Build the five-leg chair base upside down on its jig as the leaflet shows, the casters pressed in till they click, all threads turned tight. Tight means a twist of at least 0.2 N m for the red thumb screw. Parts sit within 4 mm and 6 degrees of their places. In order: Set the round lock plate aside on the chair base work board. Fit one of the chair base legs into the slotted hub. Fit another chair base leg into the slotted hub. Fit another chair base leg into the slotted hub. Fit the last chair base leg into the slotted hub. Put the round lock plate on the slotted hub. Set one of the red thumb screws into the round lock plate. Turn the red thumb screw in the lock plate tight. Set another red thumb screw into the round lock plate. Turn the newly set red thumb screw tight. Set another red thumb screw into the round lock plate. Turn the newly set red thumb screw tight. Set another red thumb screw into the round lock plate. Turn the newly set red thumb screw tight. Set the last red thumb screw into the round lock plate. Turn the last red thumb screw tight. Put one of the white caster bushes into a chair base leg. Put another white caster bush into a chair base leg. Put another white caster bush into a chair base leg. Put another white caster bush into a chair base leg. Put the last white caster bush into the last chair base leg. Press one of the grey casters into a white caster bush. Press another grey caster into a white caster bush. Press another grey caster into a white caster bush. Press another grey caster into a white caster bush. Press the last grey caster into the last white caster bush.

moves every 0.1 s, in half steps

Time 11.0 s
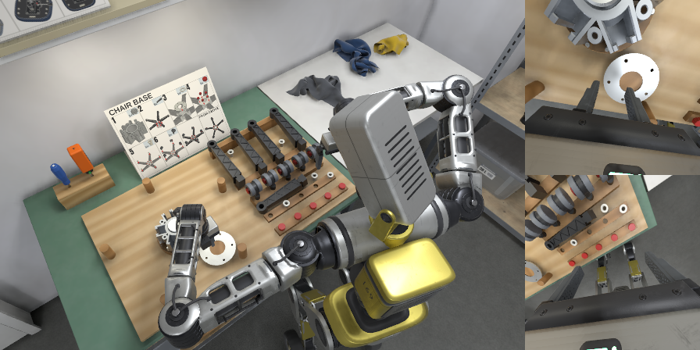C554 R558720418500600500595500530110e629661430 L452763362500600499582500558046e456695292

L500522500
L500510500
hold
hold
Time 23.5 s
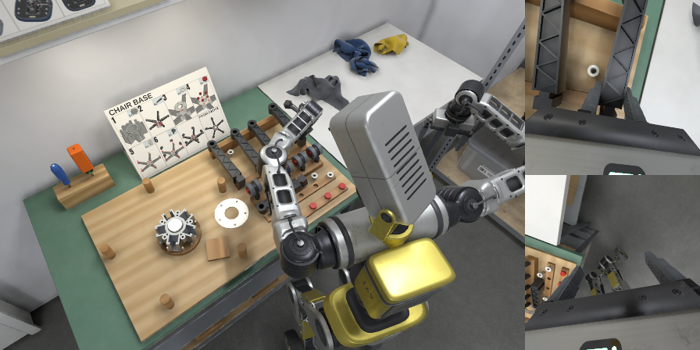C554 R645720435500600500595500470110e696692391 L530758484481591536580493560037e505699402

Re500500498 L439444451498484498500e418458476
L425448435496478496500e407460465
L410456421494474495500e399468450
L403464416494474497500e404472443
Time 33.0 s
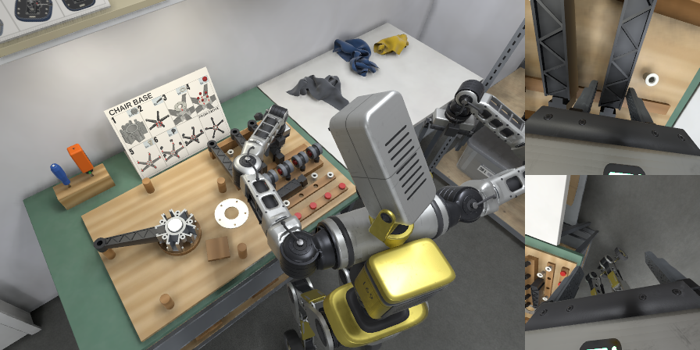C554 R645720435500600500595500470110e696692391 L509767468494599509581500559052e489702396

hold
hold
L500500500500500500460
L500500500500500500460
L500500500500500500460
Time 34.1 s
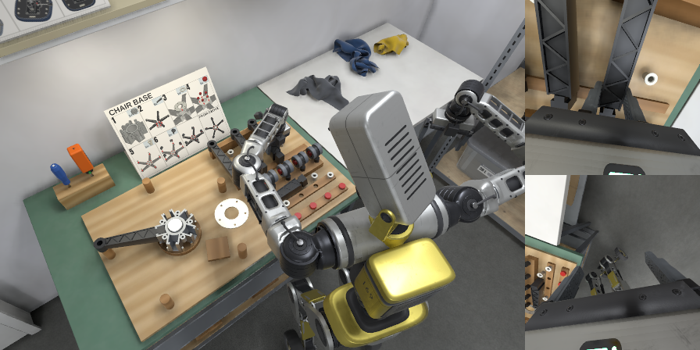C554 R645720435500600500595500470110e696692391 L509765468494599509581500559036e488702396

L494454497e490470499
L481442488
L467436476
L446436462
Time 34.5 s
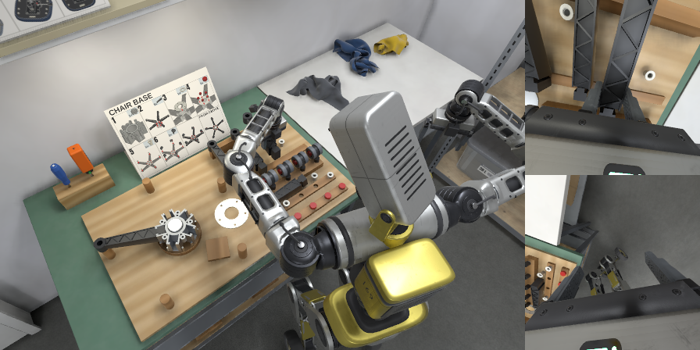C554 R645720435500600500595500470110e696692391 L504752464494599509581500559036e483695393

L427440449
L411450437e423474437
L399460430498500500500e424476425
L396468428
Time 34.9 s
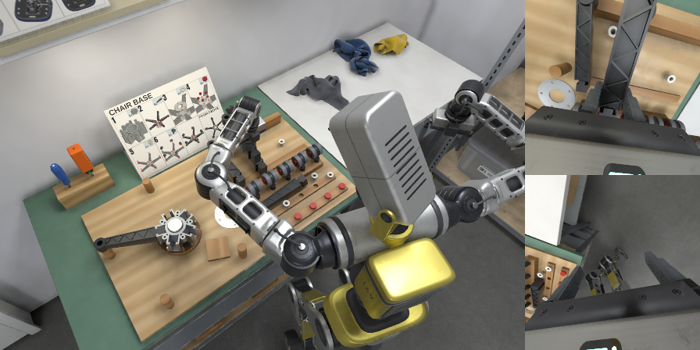C554 R645720435500600500595500470110e696692391 L483742450494599509581500559036e466689379

L396476426
L394482425
L394486425
L394492425e463496419
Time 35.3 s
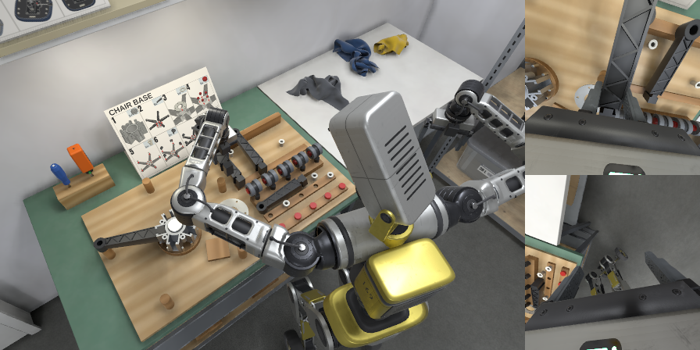C554 R645720435500600500595500470110e696692391 L460738434494599508581500559036e453689361

L394496427
L394500427
L394504425
L394510425
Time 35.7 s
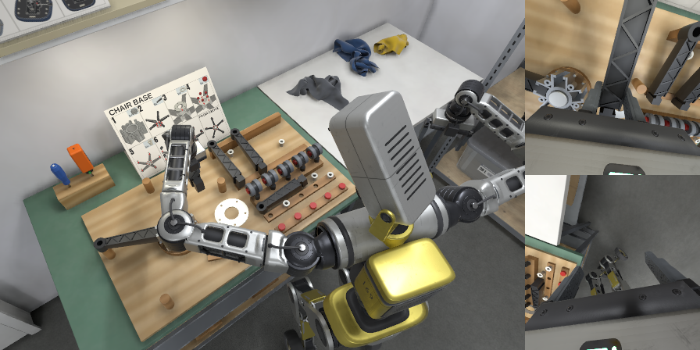C554 R645720435500600500595500470110e696692391 L436739418494599508581500558036e448690343

L396514428
L409520437
L424522447
L442526459
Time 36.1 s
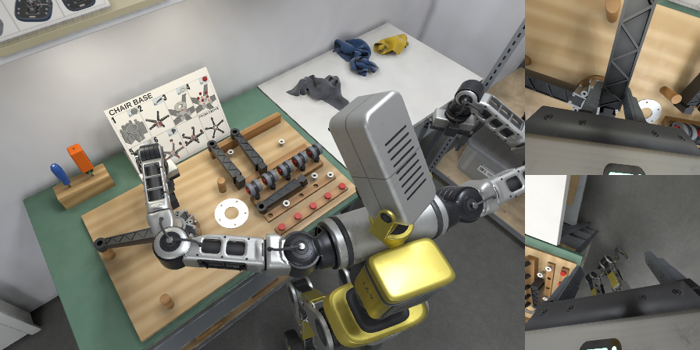C554 R645720435500600500595500470110e696692391 L417744404494599508581500559036e446693333

L459526471
L478524483
L491516495500498500500
L498508498
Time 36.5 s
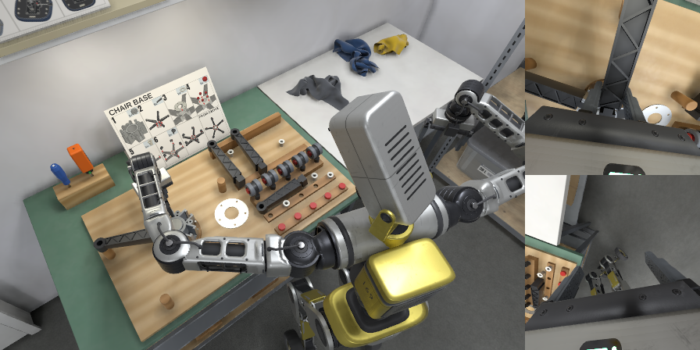C554 R645720435500600500595500470110e696692391 L412749401494600508581500559036e446694332

L500502500
hold
hold
L500500500
L500502500e502494500
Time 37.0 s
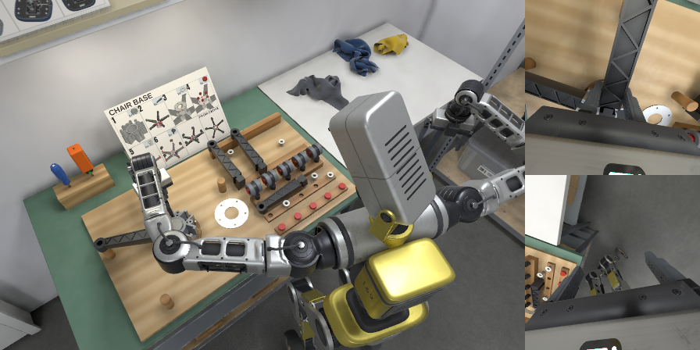C554 R645720435500600500595500470110e696692391 L412749401494600508581500559036e446694332

L500506500e502494500
L500510502
L500516500
L500518500
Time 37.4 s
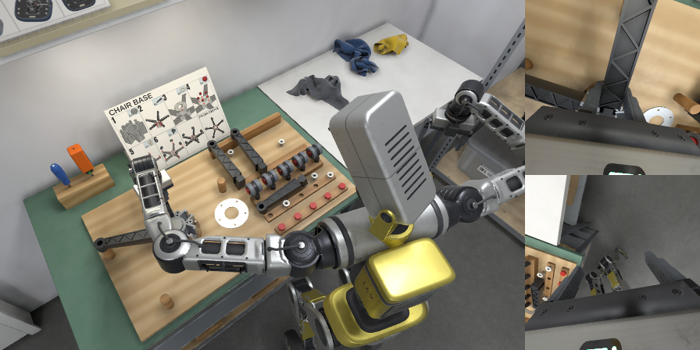C554 R645720435500600500595500470110e696692391 L412752401494600508581500559036e446694332

L502520500
L502522500
L500524500
L500524500
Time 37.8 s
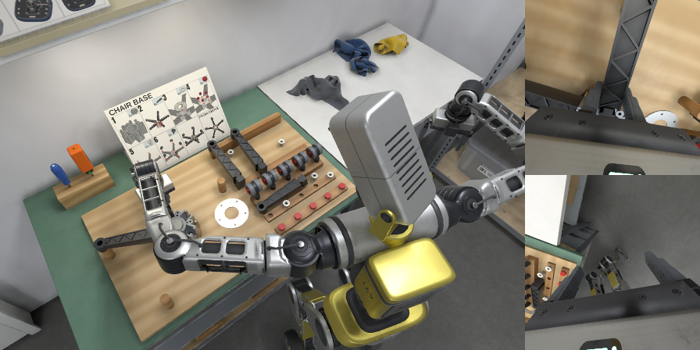C554 R645720435500600500595500470110e696692391 L412758401494600508581500559036e446695332

L500524500
L500522500
L500520500
L500514500
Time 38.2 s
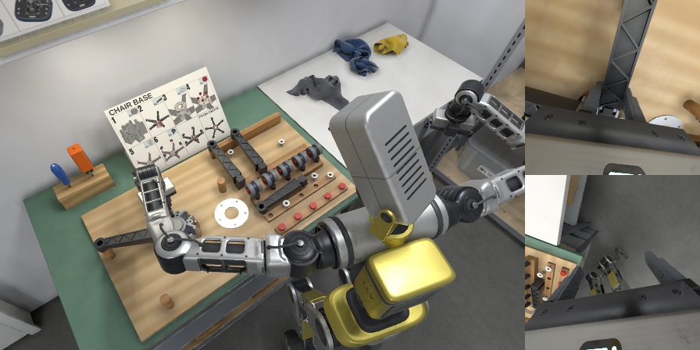C554 R645720435500600500595500470110e696692391 L412763401494600508581500559036e446697332

L500508500
L500504500
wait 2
L500500500500500500500
hold
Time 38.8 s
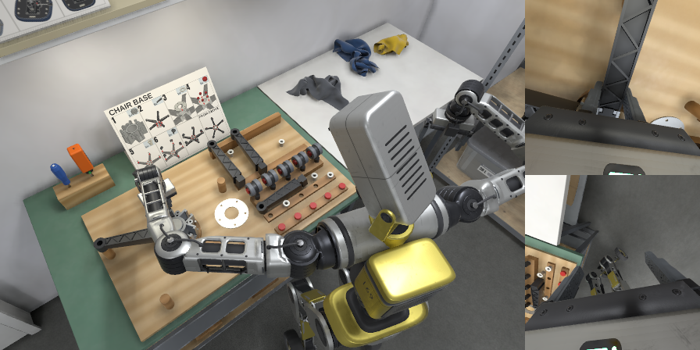C554 R645720435500600500595500470110e696692391 L412763401494599508581500559036e446697332

L500500500500500500515
hold
hold
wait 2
L500492500
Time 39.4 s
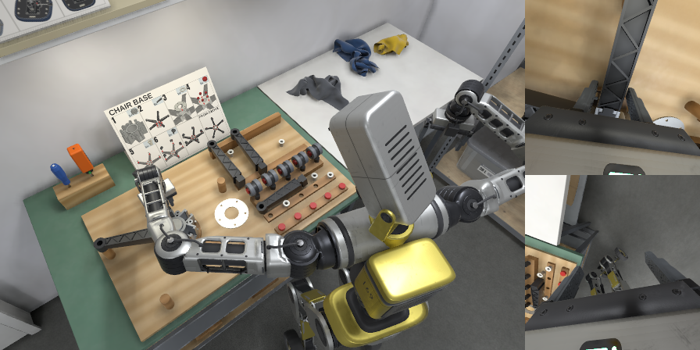C554 R645720435500600500595500470110e696692391 L412763401494599509581500559051e446697332

L502480500500502500500
L508462501500504500500
L522450505500508498500
L551450512500520498500
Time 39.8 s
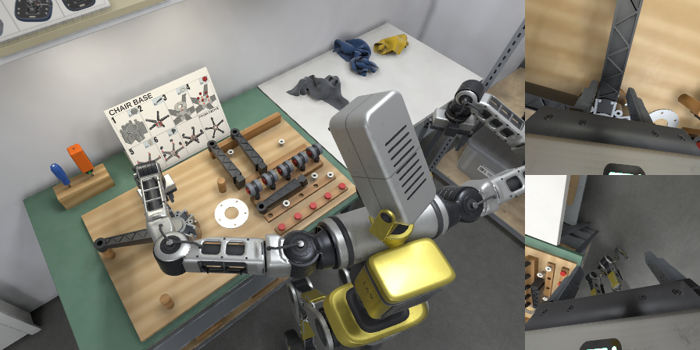C554 R645720435500600500595500470110e696692391 L415756402495599509583499556051e446695331

L583458518502534498500
L606468522502544496500
Re498500500 L618476526502548496491e500490496
L622484528504550496500
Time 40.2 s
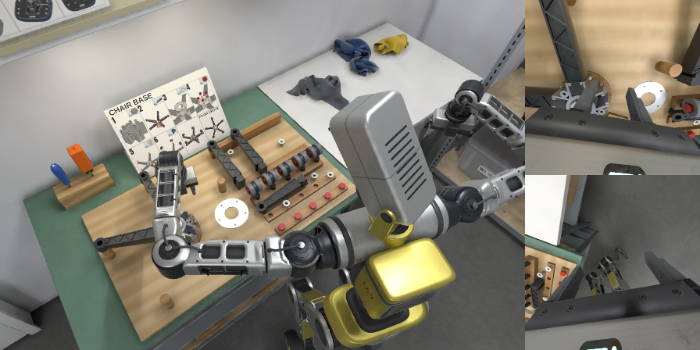C554 R645720435500600500595500470110e696692391 L437748406499599512596497529044e446694328

L624488526506550497500
L626492527506550497500
L626494527508550497500
L624498526508550497500
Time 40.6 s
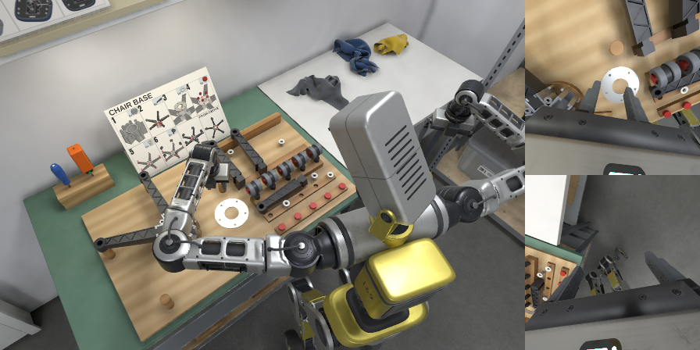C554 R645720435500600500595500470110e696692391 L464746412506599516599496490042e446694333

L624500526508550499500e505492547
L624500526510550499500
L624502526512548499500
L624506526512548499500
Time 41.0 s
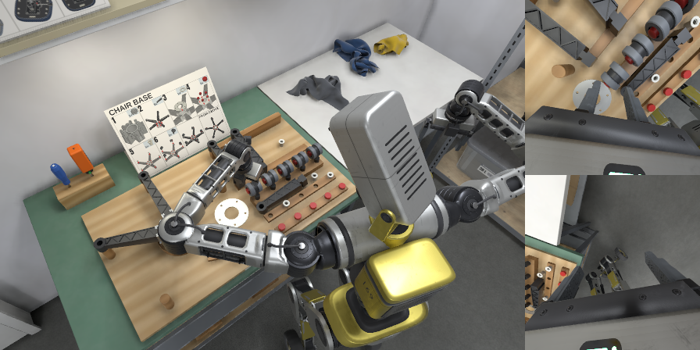C554 R645720435500600500595500470110e696692391 L492746418513597520589498454042e448693345

L620508526512548501500
L608510523512542501500e524502571
L590510520512536501500e523502561
L571512516510528501500e523502549
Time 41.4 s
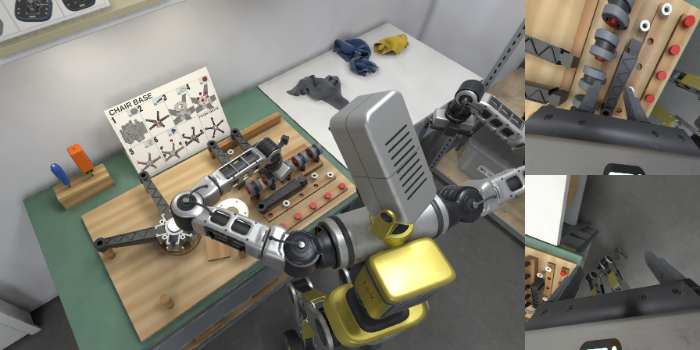C554 R645720435500600500595500470110e696692391 L515748423518596523569504428042e453694360

L555514512506522501500
L535514508504514500500
L518512504502506498500
hold
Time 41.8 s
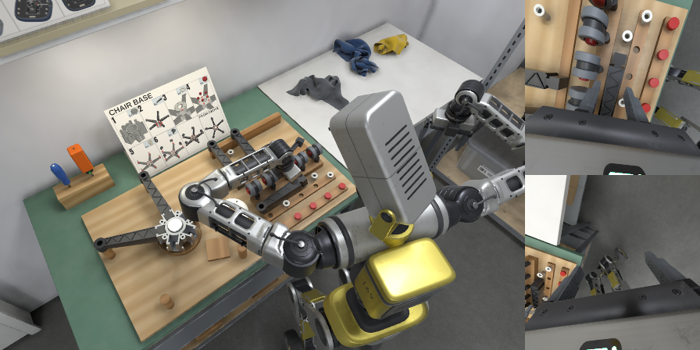C554 R645720435500600500595500470110e696692391 L524751425521595524560507420042e456695367

hold
L500500500
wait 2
L500508498
L498520498500502500500
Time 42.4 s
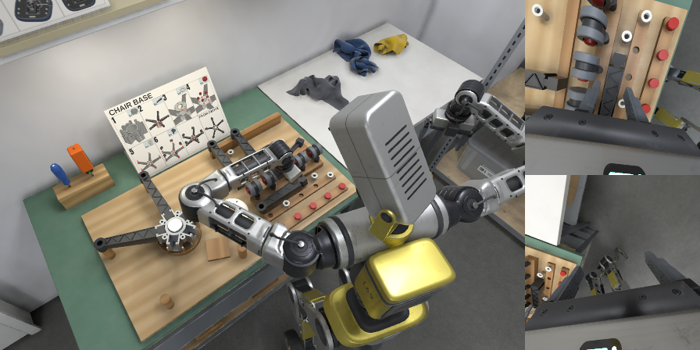C554 R645720435500600500595500470110e696692391 L524752424521595524560507420042e456695367

L498536500
L498550500
L500556500
L500556500
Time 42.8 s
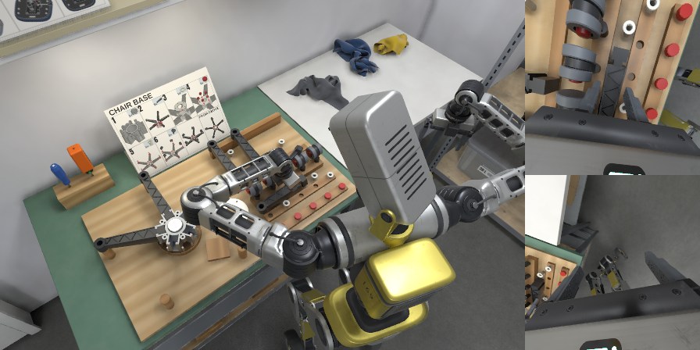C554 R645720435500600500595500470110e696692391 L524762424521595524559507420042e456700367

L500544500
L500532500
L500518500
L500508500
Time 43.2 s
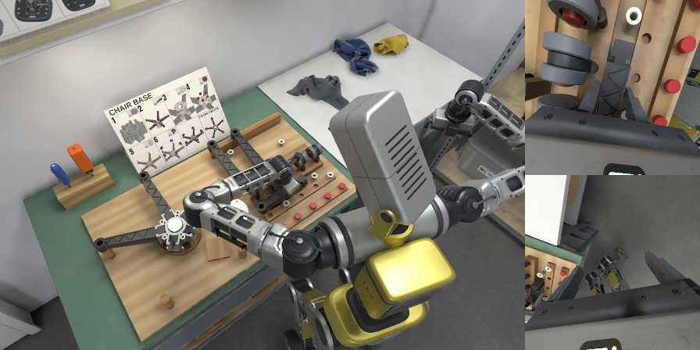C554 R645720435500600500595500470110e696692391 L524770424521595524559507420042e457704367

hold
L500500500
L500500500500500500460
L500500500500500500460
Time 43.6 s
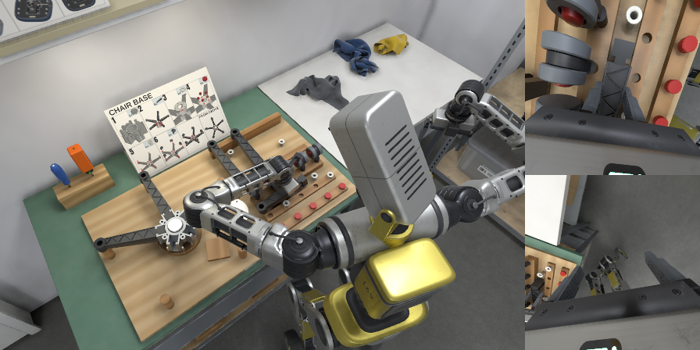C554 R645720435500600500595500470110e696692391 L524770424521595524559507420036e457704367

L500500500500500500464
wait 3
L500492500
L500484500
L500468500e496476500
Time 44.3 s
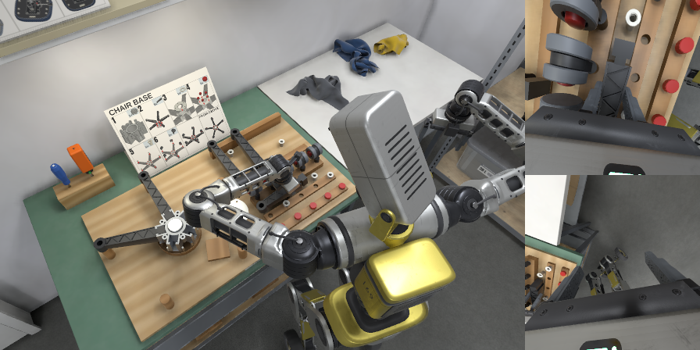C554 R645720435500600500595500470110e696692391 L524768424522595524559507420036e457704367

L500454500
L496436498
L491422495500498500500
L475410489498494502500
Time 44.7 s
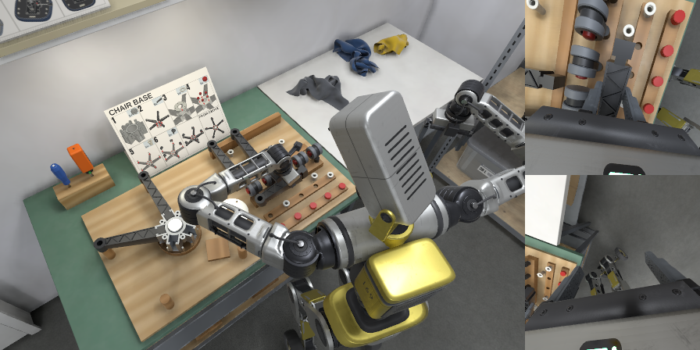C554 R645720435500600500595500470110e696692391 L522753423521595524560507421036e455697365

L456406481496490502500
L429414470494484501500
L408428457492480501500
L395444450492476501500
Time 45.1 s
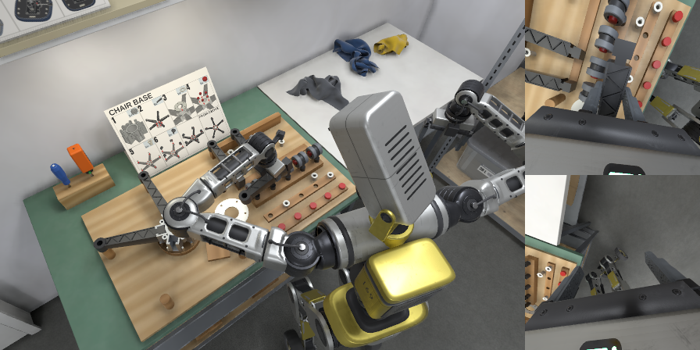C554 R645720435500600500595500470110e696692391 L506735416517596522570504429036e450690352

L390462443492472503500e477494399
L387476437492472503500e486498396
L387488433492472503500
L387496429492470503500
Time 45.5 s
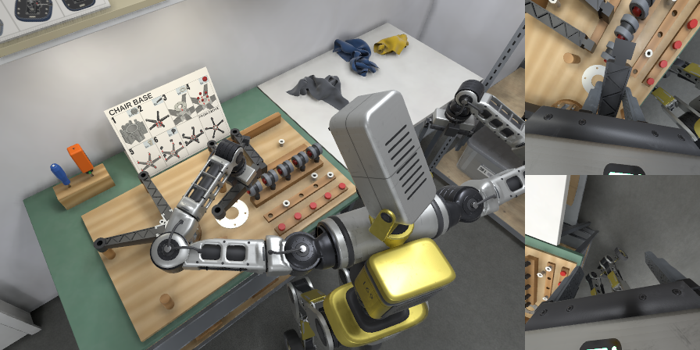C554 R645720435500600500595500470110e696692391 L484730404512597520582502443036e446690329

L388504427492470503500
L390510423491470505500
L395516419491468505500
L397520418491468505500
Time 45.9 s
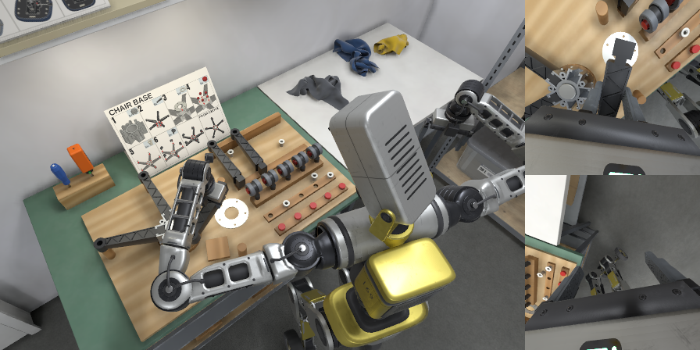C554 R645720435500600500595500470110e696692391 L458733385504599516594502466036e449694308

L399524416493470505500e531518425
L403528412495472506500e534524429
L410532411495472506500e534518435
L423532421496474504500
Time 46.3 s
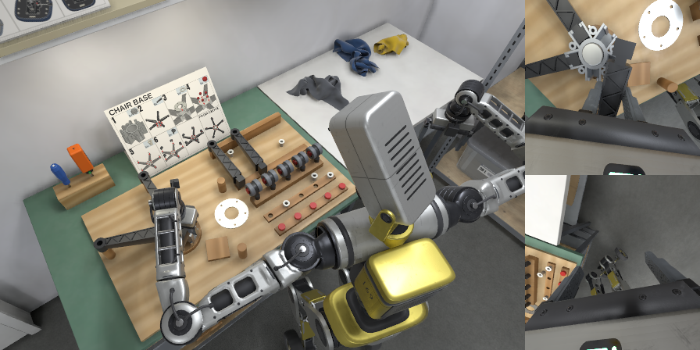C554 R645720435500600500595500470110e696692391 L437739366498599513599504487036e456698292

L435530432496478504500
L452528446498482504500
L464526460498488504500
L479520473498492502500
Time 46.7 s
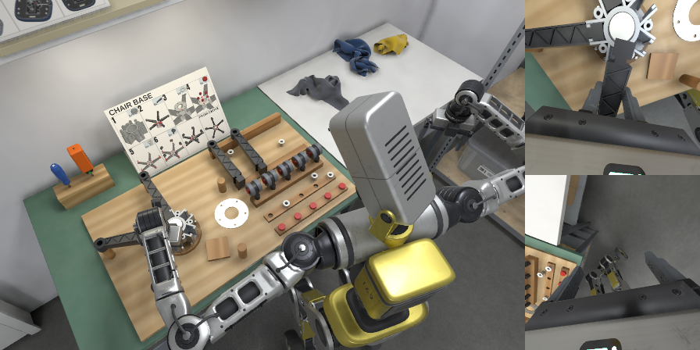C554 R645720435500600500595500470110e696692391 L427745356495599511600506498036e461698285

L489514487
L494506495
hold
hold
hold
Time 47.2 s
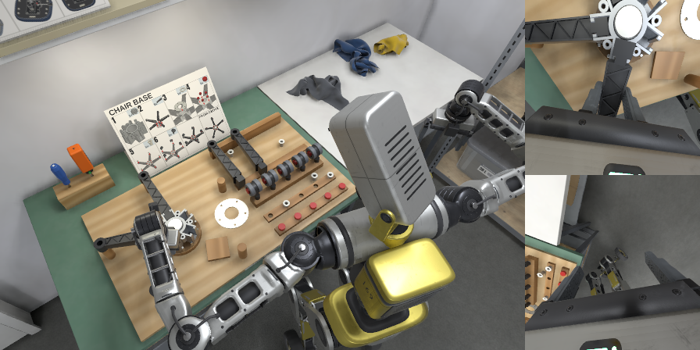C554 R645720435500600500595500470110e696692391 L426747354495599511600506499035e461698284

L502500500500498502500
L502504500498498502500
L502508498498498500500
L500510498
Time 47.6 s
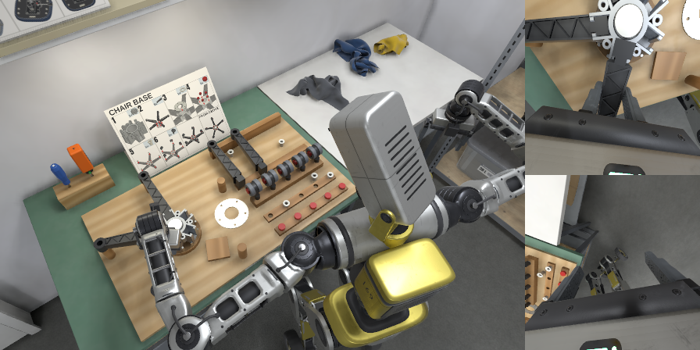C554 R645720435500600500595500470110e696692391 L426748354494599510600506500035e461698284

L500514498
L500518500e500508502
L500522500
L500524500
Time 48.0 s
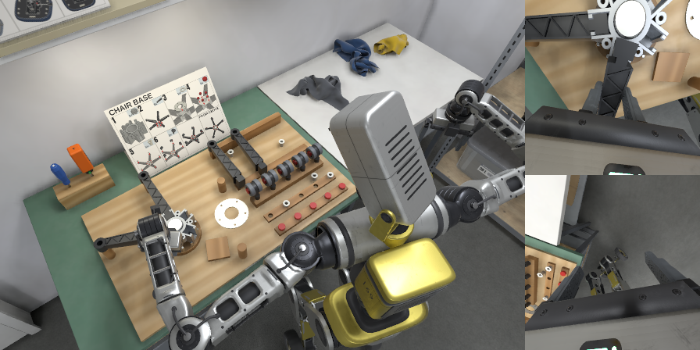C554 R645720435500600500595500470110e696692391 L426751354494599511600506501035e462699284

L500528498
L502534500498500500500
L500546500
L502552498
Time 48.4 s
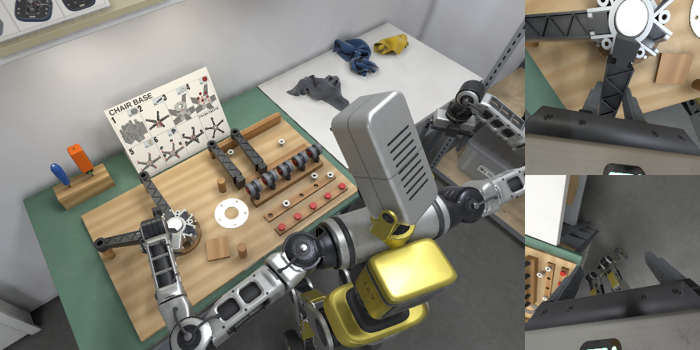C554 R646720435499600500595501470110e696692391 L426754355492599512600508501035e462699284

L502548496
L502552496
L502554496
L502556496
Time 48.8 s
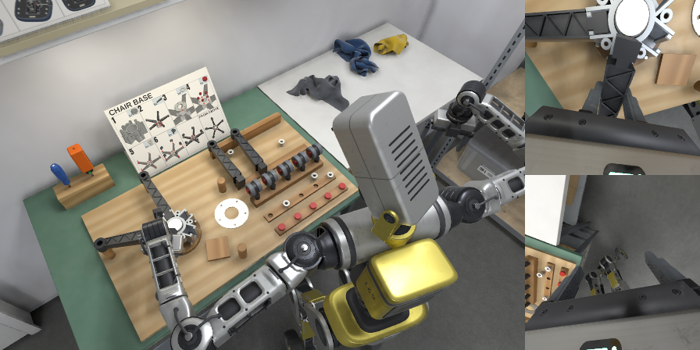C554 R646721435499600500595501470110e696692391 L426756355492599513600508501035e462699283

hold
hold
hold
L502518496
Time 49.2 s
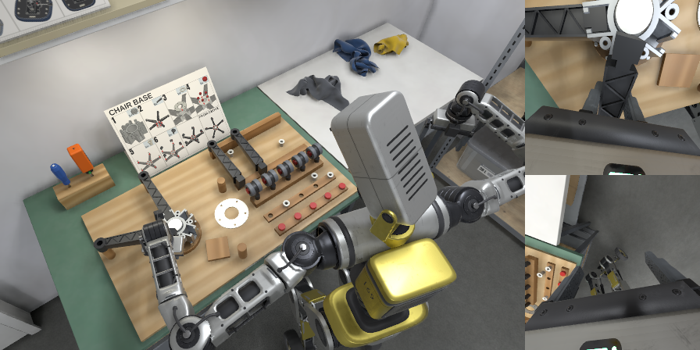C554 R645720435499600500595501470110e696692391 L426758355492599512600508501035e462699284

L502504496
L502480496
L502454496
L502436500e500504500
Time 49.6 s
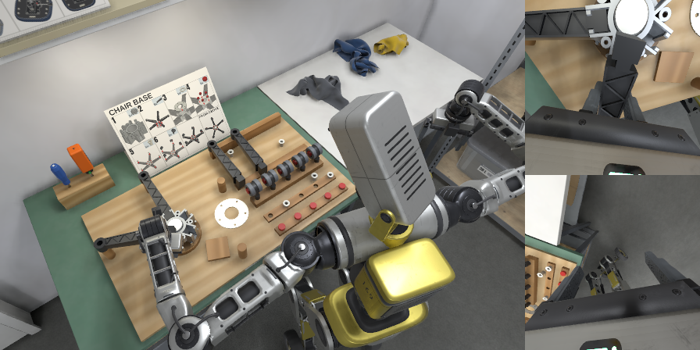C554 R645720435500600500595500470110e696692391 L426751354494599510600506501035e462698284

L500438500
L500454500
L500472500
L500486500
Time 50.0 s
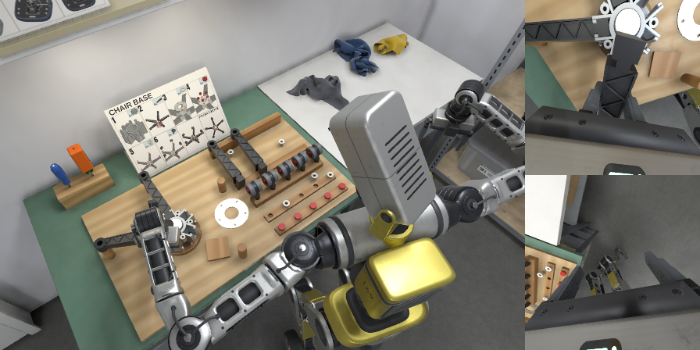C554 R645720435500600500595500470110e696692391 L426743354494599510600506501035e461699285

hold
hold
hold
L500506498492500499500
L500516496482500496500
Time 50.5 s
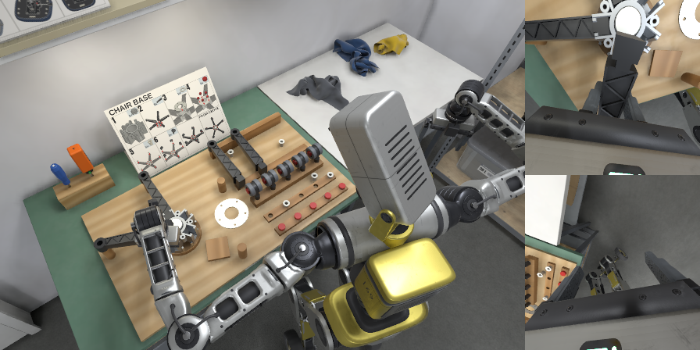C554 R645720435500600500595500470110e696692391 L426743354494600506600506501035e461698285

L501530494468500494500
L501538490460502493500
L501530492466502494500
L501518494478500495500
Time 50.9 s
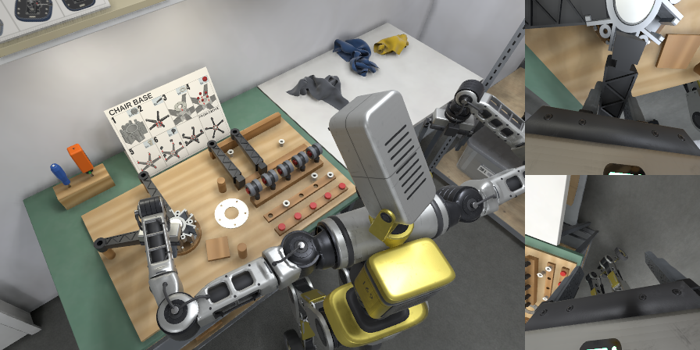C554 R645720435500600500595500470110e696692391 L426750352499598481600501499035e455696295

L500506496490500497500
L500500498496500500500
hold
hold
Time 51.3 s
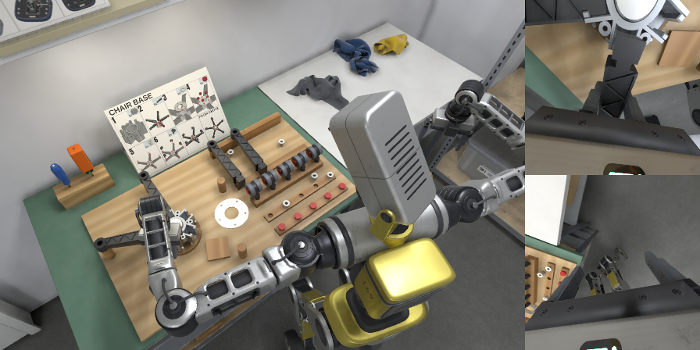C554 R645720435500600500595500470110e696692391 L427751352500598478600500499035e454695297

L500502502
L500504502
L500506500
L500510498
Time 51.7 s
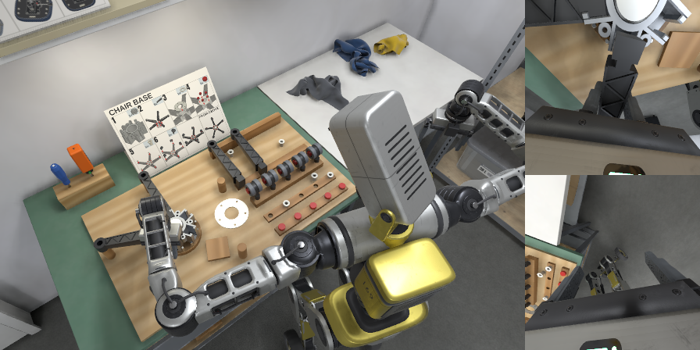C554 R645720435500600500595500470110e696692391 L426752352500598478600500499035e453695297

L500516500
L500520500
L500520500
L500522498
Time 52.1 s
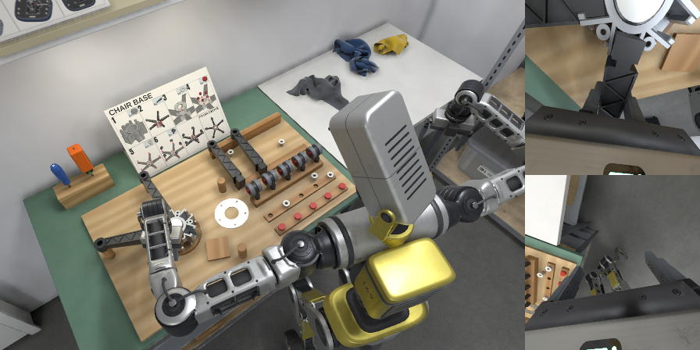C554 R645720435500600500595500470110e696692391 L426757352500598479600500499035e453695297

L500524498
L500524500
L500524500
L502524498
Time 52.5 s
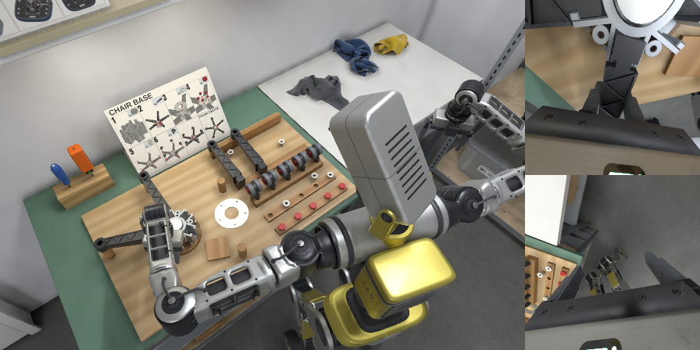C554 R645720435500600500595500470110e696692391 L426762352500598479600500499035e453695298

L500522500
L500516500
L500510500
L500506500
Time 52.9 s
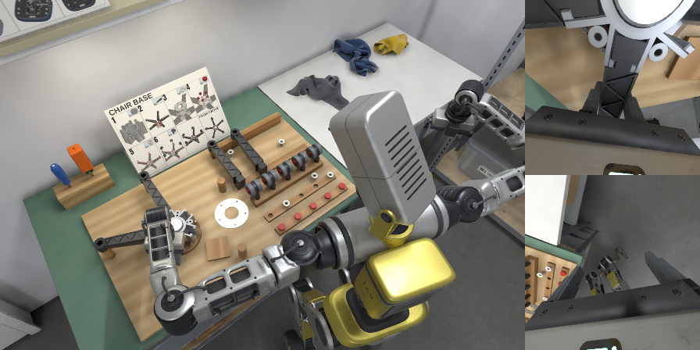C554 R645720435500600500595500470110e696692391 L426765352500598479600500499035e453695298

hold
L500500502500500500500
hold
hold
L500500502500500500515
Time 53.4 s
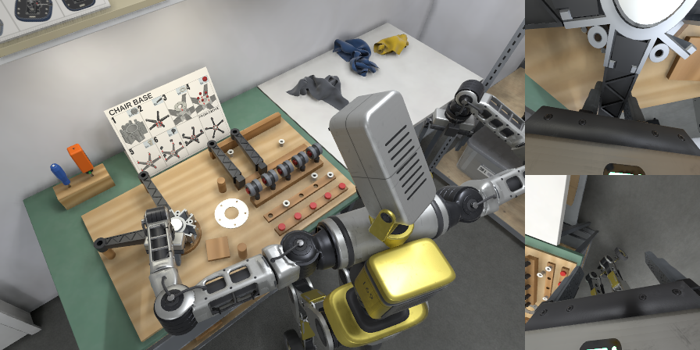C554 R645720435500600500595500470110e696692391 L426766352500598479600500499036e453695299

hold
hold
hold
L500498498
L500490498
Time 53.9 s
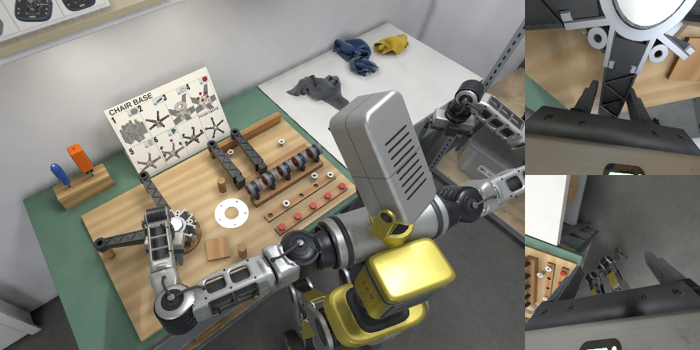C554 R645720435500600500595500470110e696692391 L426765352500598479600500499050e453695299

L500480500
L504462504
L509448513500498500500e502506500
L524444539502494500500
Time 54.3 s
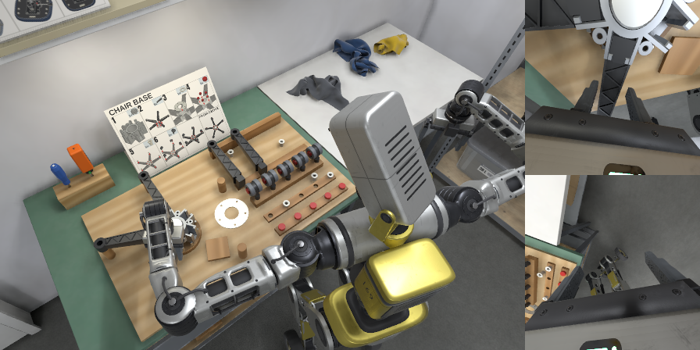C554 R645720435500600500595500470110e696692391 L428756354500598479600500501050e453695298

L539448567504488502500
L550460588504484502500
L559472601506484503500
L562480608506484503500
